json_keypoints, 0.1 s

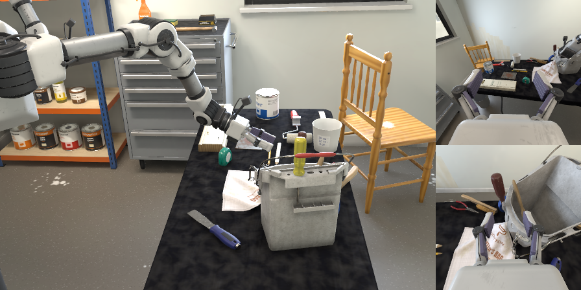R 727 -366 236, 53 -74 -41, -77 -62 12, 58. L 532 269 456, 84 -54 -7, -54 -83 -16, 96. Camera -147 -1257 890, 53 71 -47, 78 -62 -4
{"right": {"points": [663.8, -276.9, 284.9, 757.7, -341.9, 231.4, 697.3, -390.3, 241.0]}, "left": {"points": [430.6, 333.4, 464.4, 500.3, 221.1, 446.9, 562.8, 317.1, 465.0]}}

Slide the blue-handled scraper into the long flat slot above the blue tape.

{"right": {"points": [649.8, -264.1, 296.2, 732.8, -330.3, 228.1, 668.2, -373.3, 235.6]}, "left": {"points": [430.7, 333.1, 464.4, 500.5, 220.9, 446.8, 563.0, 316.9, 465.0]}}
